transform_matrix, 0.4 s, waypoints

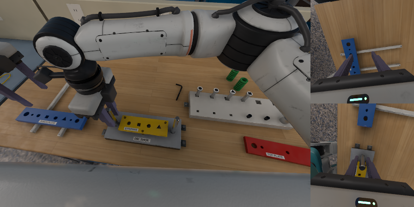R 321 154 74, 0 0 -100, 100 -10 0, 32. L 401 461 88, 0 0 -100, 99 -10 0, 73. Camera 141 3 439, 56 2 -83, 4 -100 0
right matrix: 0.099 0.995 -0.003 0.321 0.995 -0.099 -0.003 0.154 -0.003 -0.003 -1.000 0.074; gripper: 0.032
left matrix: 0.104 0.995 0.001 0.401 0.995 -0.104 0.000 0.461 0.001 0.001 -1.000 0.088; gripper: 0.073

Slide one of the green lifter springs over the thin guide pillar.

right matrix: 0.104 0.995 -0.002 0.324 0.995 -0.104 -0.001 0.147 -0.001 -0.002 -1.000 0.153
left matrix: 0.103 0.995 0.000 0.401 0.995 -0.103 -0.002 0.461 -0.002 0.001 -1.000 0.088
